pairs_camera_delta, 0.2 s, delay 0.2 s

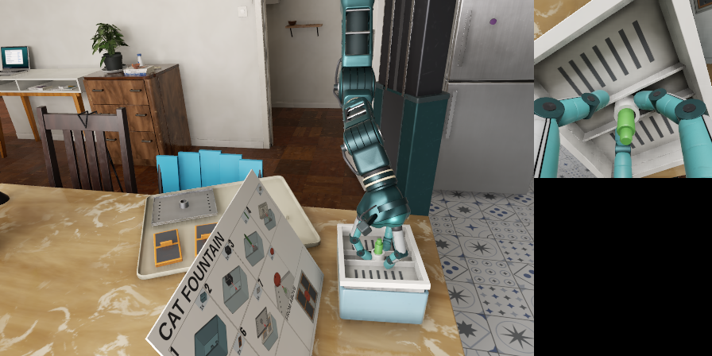R 233 159 761, 8 89 45, -39 -39 84, 34, tips 0 -26 152, 19 11 152, -24 14 152. Base. Camera 592, -6 -89 -46

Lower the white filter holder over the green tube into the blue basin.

position x=+1 y=+8 z=+4 grip=-15 thumb thumb_x=+0 thumb_y=+13 thumb_z=-6 index index_x=-14 index_y=-5 index_z=-6 middle middle_x=+19 middle_y=-10 middle_z=-9 | base forward=+0 left=+0 turn_left=+0.0
